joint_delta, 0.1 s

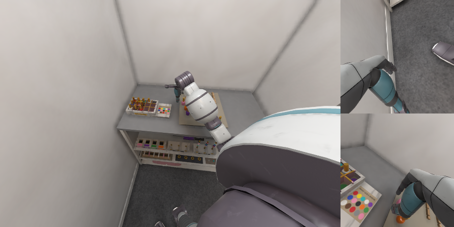R joints 22 28 2 112 9 -93 34, 638 -433 972, 1 0 -100, 85 -52 1, 18, tips 21 31 153, 22 85 155, 8 54 93. L joints -10 11 -4 49 1 -23 -5, 78 366 272, -48 25 -84, -86 9 51, 119, tips 22 14 152, 30 -130 154, 6 -130 154. Torso joints 563. Base. Head -32 49. Camera 102 -41 1541, 56 -35 -75, -52 -85 0

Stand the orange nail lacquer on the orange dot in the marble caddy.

R467503537516471476540501t500499500i500500500m500500499 L500500500500499500500500i500500500m500500500 B500500500 E500500
